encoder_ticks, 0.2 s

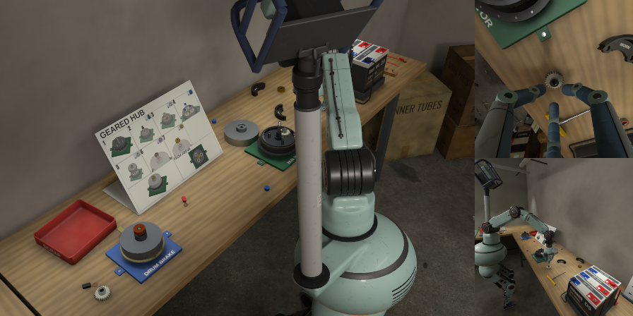R joints 45 51 68 6 56 1, 428 -450 83, -1 0 -100, 65 -76 -1, 30, tips 0 -23 146, 20 12 147, -20 11 147. Torso joints 278. Base. Camera -510 840 1133, 57 -53 -63, -69 -73 -1
2561,2629,2819,2121,2688,2058,30,0,-23,146,20,12,147,-20,11,147,278,0,0,2048

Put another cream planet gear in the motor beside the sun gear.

2563,2643,2812,2124,2683,2057,30,0,-23,146,20,11,147,-20,11,147,278,0,0,2048
